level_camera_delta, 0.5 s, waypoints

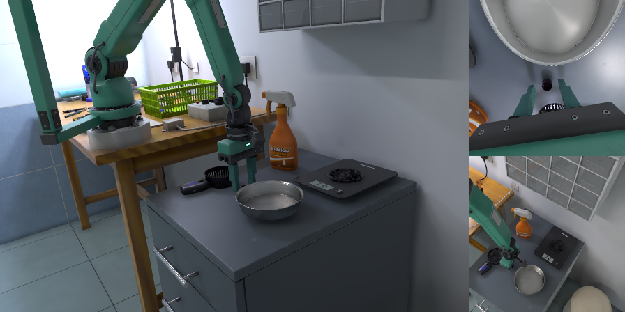R -6 357 845, 0 100 0, -74 0 -67, 45. Camera 383, -3 32 95, 100 8 0

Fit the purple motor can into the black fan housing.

R500508500500500500500
